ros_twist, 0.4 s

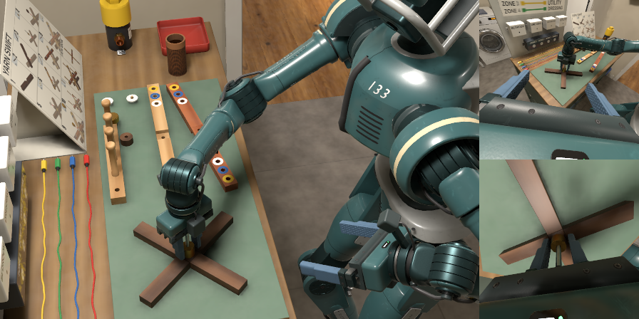R 495 67 52, -1 0 -100, -84 -55 1, 35. L 297 346 330, 64 -66 -39, -75 -66 -11, 110. Base. Camera 582 1043 1221, -14 -71 -69, -98 20 0

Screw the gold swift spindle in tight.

right_twist: {linear: {x: 0.000, y: 0.000, z: 0.001}, angular: {x: 0.03, y: 0.00, z: 1.95}}
right_gripper: {position: 0.035}
left_twist: {linear: {x: 0.000, y: 0.000, z: 0.000}, angular: {x: 0.00, y: 0.00, z: 0.00}}
left_gripper: {position: 0.110}
cmd_vel: {linear: {x: 0.000, y: 0.000}, angular: {z: 0.000}}
